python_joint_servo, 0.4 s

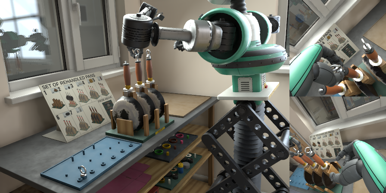R joints 77 105 -71 137 131 -25 32, 389 -182 383, 1 88 -47, 100 -2 0, 21, tips 14 22 125, 15 72 126, 6 43 74, -10 40 66, -22 39 59. L joints 104 52 -79 120 74 -82 57, 468 109 372, -1 -1 -100, -98 20 0, 13, tips 15 -32 124, 24 -59 125, 6 -61 125, -10 -43 56, -22 -42 51. Torso joints 289. Base. Camera -275 1145 490, 55 -80 -25, -83 -56 -6
right.servo_j([1.336, 1.834, -1.240, 2.389, 2.290, -0.440, 0.550])
right.gripper.move(0.021)
right.move_thumb(0.014, 0.022, 0.125)
right.move_index(0.015, 0.072, 0.126)
right.move_middle(0.006, 0.043, 0.074)
right.move_ring(-0.010, 0.040, 0.066)
right.move_little(-0.022, 0.039, 0.059)
left.servo_j([1.810, 0.911, -1.378, 2.087, 1.283, -1.434, 0.994])
left.gripper.move(0.013)
left.move_thumb(0.015, -0.032, 0.124)
left.move_index(0.024, -0.059, 0.125)
left.move_middle(0.006, -0.061, 0.125)
left.move_ring(-0.010, -0.043, 0.056)
left.move_little(-0.022, -0.042, 0.051)
torso.move(0.289)
base.move(0.000, 0.000, 0.000)

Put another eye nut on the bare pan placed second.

right.move_little(-0.021, 0.040, 0.059)
left.servo_j([1.792, 0.919, -1.384, 2.100, 1.267, -1.418, 1.004])
left.gripper.move(0.000)
left.move_thumb(0.017, -0.054, 0.116)
left.move_index(0.022, -0.050, 0.121)
left.move_middle(0.005, -0.049, 0.120)
left.move_ring(-0.010, -0.043, 0.055)
left.move_little(-0.021, -0.042, 0.051)
